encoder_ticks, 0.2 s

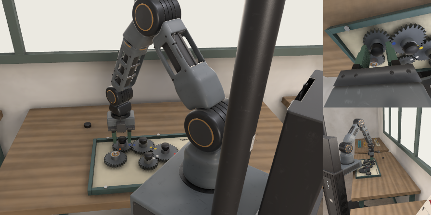R joints 7 34 121 0 24 40, 436 -49 61, 0 0 -100, -73 -68 0, 42. Torso joints 579. Base. Camera -186 577 710, 50 -70 -51, -81 -59 2
2132,2439,3426,2047,2325,2498,42,579,0,0,2048

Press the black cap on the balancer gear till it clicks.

2131,2411,3430,2047,2349,2504,2,579,0,0,2048
